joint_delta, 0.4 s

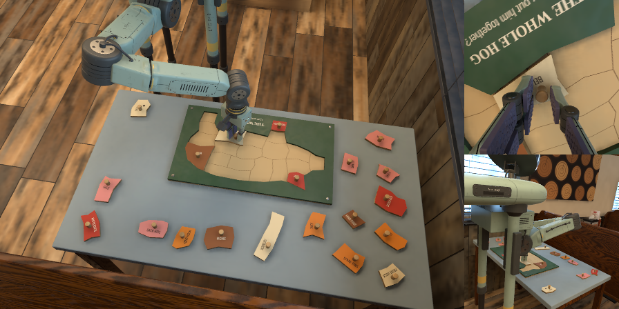R joints 12 106 -102 124 -83 71 138, 496 294 39, 0 0 -100, 49 87 0, 21. Torso joints 606. Base. Camera 1187 388 1069, -51 -8 -86, -16 99 0

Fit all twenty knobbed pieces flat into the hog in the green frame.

R566527544499549523459507 B500500500
